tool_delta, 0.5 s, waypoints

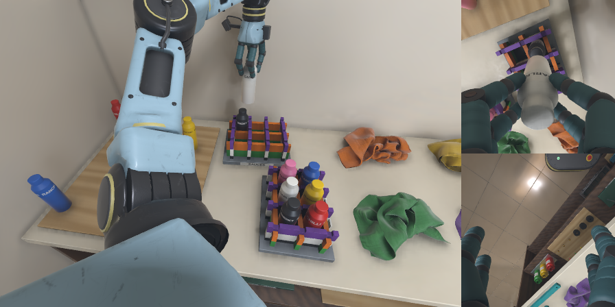R 422 292 -180, 0 100 0, -47 0 88, 112, tips 19 -66 131, 19 66 131, -19 66 131, -19 -66 131. L 59 271 634, -1 100 -1, 46 1 89, 23, tips 19 19 130, 19 -21 131, -19 -20 130, -19 20 130. Base. Head 62 45. Camera 1455, 0 71 71, 100 0 0

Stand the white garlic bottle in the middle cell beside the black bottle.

R500500500500500500500 L459521578499500507485t499487496i501522491m501521491r501480492 B500500500
